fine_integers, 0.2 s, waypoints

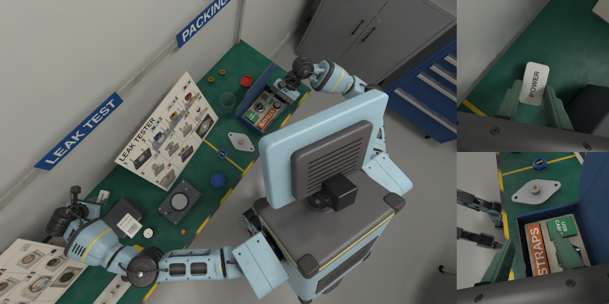R 507 -154 127, -21 60 -77, 94 33 1, 56. L 548 667 42, 27 -24 -93, -67 -74 -1, 33. Base. Camera 272 278 1003, 18 -18 -97, -52 -85 6
50734,-15356,12700,-14564,-20675,-5349,5575,54777,66692,4244,27750,-10638,5240,3302,0,0,0

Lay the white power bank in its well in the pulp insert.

50705,-15386,12648,-14571,-20686,-5296,5575,54690,66602,8113,27722,-10591,5084,2821,16,56,-7
